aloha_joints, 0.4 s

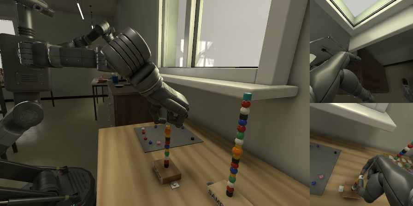R joints 91 48 92 65 -47 -96 -68, 272 -767 159, 19 26 -95, 81 -59 0, 3, tips 17 33 107, 18 58 108, 6 43 66, -10 41 60, -21 40 54. L joints 116 3 -80 82 73 -96 77, 497 -86 362, 0 0 -100, -100 0 0, 96, tips 15 12 123, 21 -106 124, 4 -106 125, -13 -107 122, -28 -104 102. Torso joints 243. Camera -2 -1010 315, 65 72 -25, 74 -67 2
[2.030, 0.056, -1.398, 1.437, 1.281, -1.684, 1.342, 1.00, 0.015, 0.012, 0.123, 0.021, -0.106, 0.124, 0.004, -0.106, 0.125, -0.013, -0.107, 0.122, -0.028, -0.104, 0.102, 1.588, 0.832, 1.607, 1.133, -0.820, -1.678, -1.192, 0.03, 0.017, 0.033, 0.107, 0.018, 0.058, 0.108, 0.006, 0.043, 0.066, -0.010, 0.041, 0.060, -0.021, 0.040, 0.054, 0.243]

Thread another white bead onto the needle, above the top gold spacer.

[2.031, 0.055, -1.398, 1.438, 1.281, -1.685, 1.343, 1.00, 0.015, 0.012, 0.123, 0.021, -0.106, 0.124, 0.004, -0.106, 0.125, -0.013, -0.107, 0.122, -0.028, -0.104, 0.102, 1.572, 0.890, 1.615, 1.131, -0.816, -1.716, -1.233, 0.06, 0.018, 0.030, 0.107, 0.018, 0.061, 0.108, 0.006, 0.043, 0.067, -0.010, 0.041, 0.060, -0.021, 0.040, 0.054, 0.243]
